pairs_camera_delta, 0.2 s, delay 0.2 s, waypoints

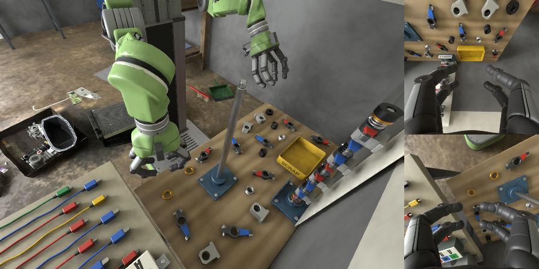R -99 80 458, -5 66 75, 95 -20 24, 27, tips 18 -22 131, 18 21 131, -18 21 131, -18 -22 130. L 242 -187 624, 39 89 24, 77 -45 46, 50, tips 18 33 146, 18 -33 147, -18 -33 147, -18 33 147. Base. Camera 1285, 5 -66 -75

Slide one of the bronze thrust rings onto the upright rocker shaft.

R: position x=+0 y=+0 z=+0 grip=+1 index index_x=+0 index_y=+0 index_z=+0 middle middle_x=+0 middle_y=+0 middle_z=+0 ring ring_x=+0 ring_y=-1 ring_z=+0 | L: position x=+0 y=+0 z=+0 rotation rx=-0.1 ry=-0.2 rz=+0.0 grip=+1 thumb thumb_x=+0 thumb_y=-1 thumb_z=+0 index index_x=+0 index_y=+0 index_z=+0 middle middle_x=+0 middle_y=+0 middle_z=+0 ring ring_x=+0 ring_y=+0 ring_z=+0 | base forward=-6 left=-19 turn_left=+4.1
